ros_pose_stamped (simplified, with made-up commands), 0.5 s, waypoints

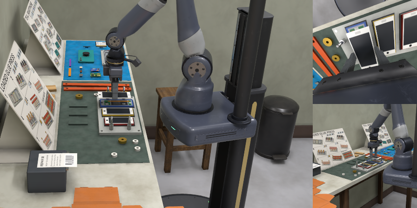R 336 -137 66, 0 0 -100, 24 97 0, 56. Base. Camera 894 1560 900, -36 -82 -44, -93 37 7
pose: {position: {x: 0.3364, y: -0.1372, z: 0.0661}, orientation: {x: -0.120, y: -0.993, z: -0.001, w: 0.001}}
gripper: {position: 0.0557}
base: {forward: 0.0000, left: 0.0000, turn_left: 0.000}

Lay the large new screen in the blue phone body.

pose: {position: {x: 0.3239, y: -0.1393, z: 0.0473}, orientation: {x: -0.120, y: -0.993, z: 0.000, w: 0.005}}
gripper: {position: 0.0461}
